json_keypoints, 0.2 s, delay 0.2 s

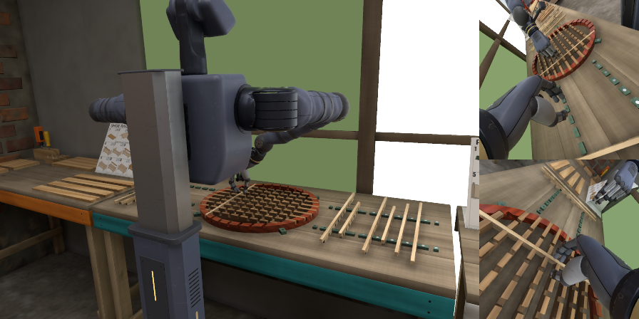R 421 96 832, 0 0 -100, -1 100 0, 22, tips 15 28 124, 24 65 125, 6 65 125, -10 40 66, -22 39 59. L 450 401 913, 0 0 -100, 0 100 0, 24, tips 14 -27 124, 24 -66 126, 6 -66 125, -9 -40 66, -22 -39 59. Base. Camera -693 -573 1269, 83 50 -23, 50 -86 -4
{"right": {"points": [420.7, 96.1, 952.2, 421.3, 74.9, 832.2, 420.9, 117.0, 832.1], "thumb": [14.7, 28.1, 124.4], "index": [23.6, 65.2, 125.0], "middle": [6.2, 65.3, 124.8], "ring": [-10.0, 40.0, 65.9], "little": [-21.5, 39.0, 59.2]}, "left": {"points": [450.1, 401.1, 1033.0, 450.3, 422.7, 913.0, 450.3, 378.7, 913.1], "thumb": [14.5, -27.4, 124.4], "index": [23.7, -66.3, 125.5], "middle": [6.0, -66.4, 125.4], "ring": [-9.5, -40.5, 66.4], "little": [-21.6, -39.3, 59.3]}, "base": [0.0, 0.0, 0.000]}

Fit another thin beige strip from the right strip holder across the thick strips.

{"right": {"points": [424.9, 7.5, 969.1, 425.4, -13.8, 849.1, 425.0, 28.5, 849.1], "index": [23.6, 65.4, 125.1], "middle": [6.2, 65.4, 124.8], "ring": [-10.0, 40.0, 66.1], "little": [-21.4, 38.8, 59.7]}, "left": {"points": [449.8, 400.4, 1033.6, 450.0, 422.1, 913.6, 450.0, 378.0, 913.7], "thumb": [14.6, -27.2, 124.5], "index": [23.6, -67.1, 125.6], "middle": [6.0, -66.4, 125.3], "ring": [-9.4, -40.5, 66.5], "little": [-21.5, -39.4, 59.4]}}
